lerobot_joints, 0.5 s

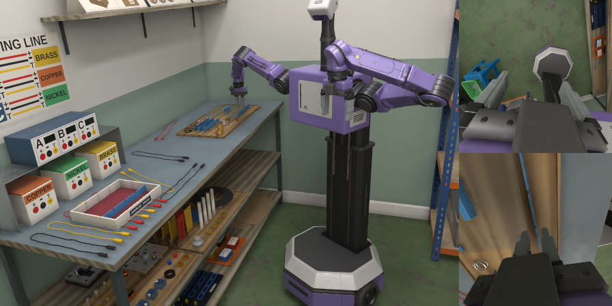R joints 154 60 -103 71 64 -73 43, -26 -782 73, 0 0 -100, -57 82 0, 23. L joints 152 77 66 130 0 -142 111, 318 282 302, 0 0 -100, 0 -100 0, 94. Torso joints 712. Base. Camera 1364 1162 714, -51 -78 -37, -81 57 -8
{"right_j1.pos": 153.6, "right_j2.pos": 59.7, "right_j3.pos": -102.9, "right_j4.pos": 70.6, "right_j5.pos": 63.9, "right_j6.pos": -73.0, "right_j7.pos": 43.2, "right_grip.pos": 25, "left_j1.pos": 152.0, "left_j2.pos": 77.3, "left_j3.pos": 66.4, "left_j4.pos": 129.6, "left_j5.pos": -0.4, "left_j6.pos": -141.7, "left_j7.pos": 110.9, "left_grip.pos": 100, "t1.pos": 712.0, "forward.pos": 0.0, "left.pos": 0.0, "turn_left.pos": 0.0}

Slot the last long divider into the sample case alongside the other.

{"right_j1.pos": 150.8, "right_j2.pos": 78.8, "right_j3.pos": -114.8, "right_j4.pos": 47.1, "right_j5.pos": 82.3, "right_j6.pos": -85.5, "right_j7.pos": 46.4, "right_grip.pos": 25, "left_j1.pos": 151.8, "left_j2.pos": 77.4, "left_j3.pos": 66.3, "left_j4.pos": 129.6, "left_j5.pos": -0.6, "left_j6.pos": -141.7, "left_j7.pos": 110.8, "left_grip.pos": 100, "t1.pos": 712.6, "forward.pos": -0.3, "left.pos": 0.0, "turn_left.pos": 0.0}
